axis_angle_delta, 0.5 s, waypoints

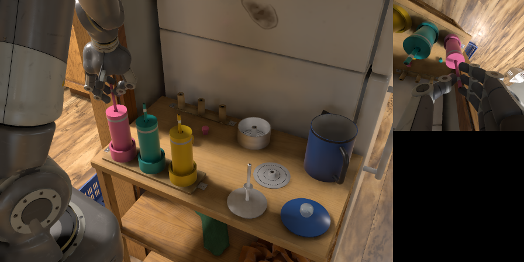R 489 295 246, 21 31 -92, -52 84 16, 4, tips 0 -15 175, 30 8 177, 0 13 179, -30 10 178. Base. Camera -95 -447 823, 61 48 -62, 60 -80 -3

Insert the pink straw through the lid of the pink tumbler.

position: 0.0 -0.1 -2.9; rotation: -0.80 -0.54 -0.24 0.4; gripper: 0.0; thumb: 0.0 0.1 0.0; index: 0.0 0.0 0.0; middle: 0.0 -0.3 -0.1; ring: 0.0 0.1 0.0
base: 0.0 0.0 -0.1
